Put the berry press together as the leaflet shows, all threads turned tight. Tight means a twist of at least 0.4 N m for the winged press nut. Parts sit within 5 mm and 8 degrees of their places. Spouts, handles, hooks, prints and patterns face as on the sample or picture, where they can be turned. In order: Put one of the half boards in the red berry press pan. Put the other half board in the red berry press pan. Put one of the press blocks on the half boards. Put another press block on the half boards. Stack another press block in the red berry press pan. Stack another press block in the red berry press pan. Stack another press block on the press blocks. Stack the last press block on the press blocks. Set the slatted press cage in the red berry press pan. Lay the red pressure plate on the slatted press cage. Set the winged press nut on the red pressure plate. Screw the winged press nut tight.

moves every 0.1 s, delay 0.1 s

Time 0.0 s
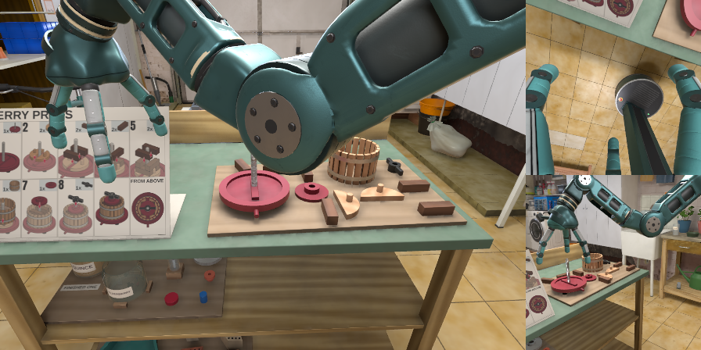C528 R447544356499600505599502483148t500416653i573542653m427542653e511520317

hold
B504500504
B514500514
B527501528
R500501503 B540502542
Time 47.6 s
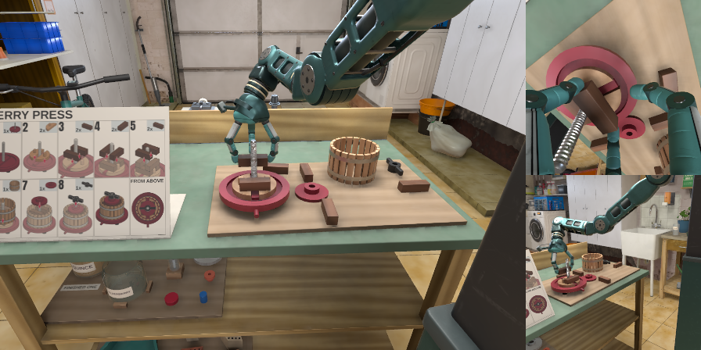C528 R495588442501600492583504556074t500449652i529517651m455526652e533528395

R500503499m516495498
Rm516496498
Rm516496498
Rm516496498
R500501500m516496498
R500504500m516496498
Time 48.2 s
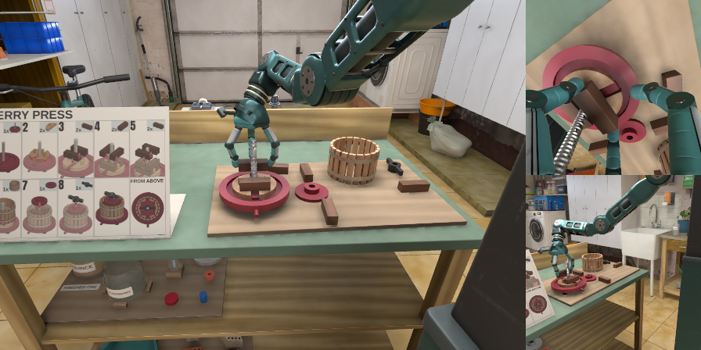C528 R495590442501600492582504557074t500449652i529517651m455526652e533528395

R500508500500499500500m516496498
R501510500m516496498
R501511500m516496498
R500511500500499500500m516496498
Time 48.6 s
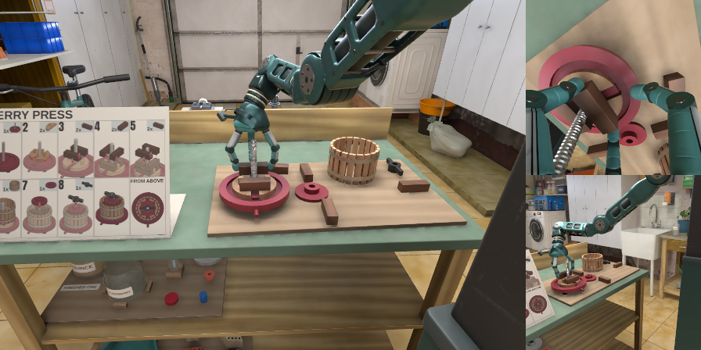C528 R496593442501600492582504557074t500449652i529517651m455526652e533527396

R500508500m516496498
R500505500t500510499m514496499
Rt500504500m507498500
Rt500499500m499500500
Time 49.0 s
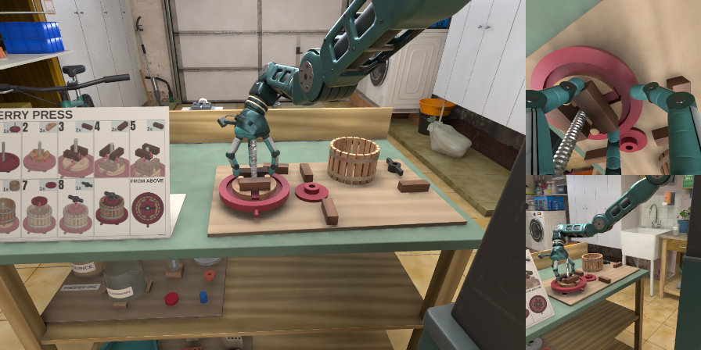C528 R495596442501600492581504558075t500449652i529517651m455526652e532526396

Ri501501500
Rt500498500i502501500m499501500
Rt500498500i503502500m499501500
Rt500496500i504502500m497502500
Rt500491500i514508501m492505500
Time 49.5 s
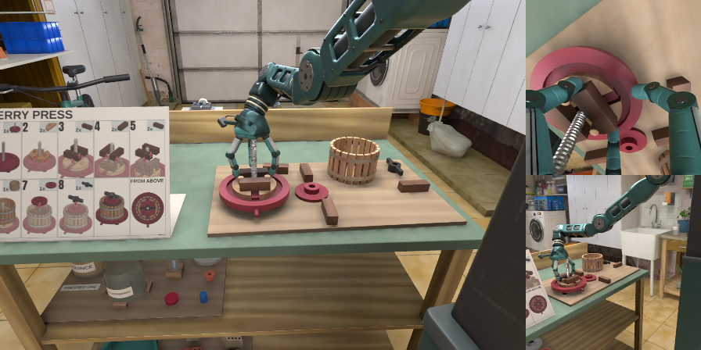C528 R495596442501600492581504558080t500446652i531518651m453527653e532526396

Rt500493500i519511502m493504500
Rt500497500m496502500
Rt500502500m501500500
Rt500502500i504502500m502499500
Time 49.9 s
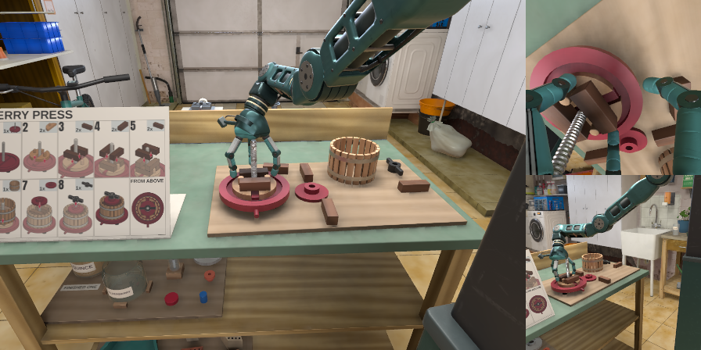C528 R495596442501600492581504558103t500439653i549528653m446531653e532526396

Ri502501500
hold
hold
R500495500t500499500i502501500m499500500
R500488500
